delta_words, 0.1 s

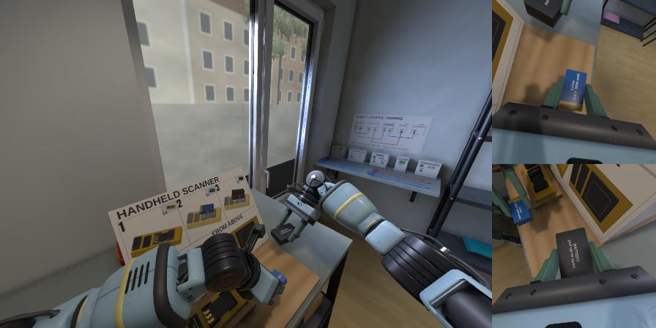R 137 413 459, -58 76 -30, -45 1 89, 55. L 67 421 294, 52 77 36, 65 -9 -75, 39. Base. Camera 501, 0 33 94, 100 0 0

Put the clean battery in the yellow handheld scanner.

R right 0 close 10 L left 50 up 15 near 14 tipnear 2 ccw 2 close 39 B500500500
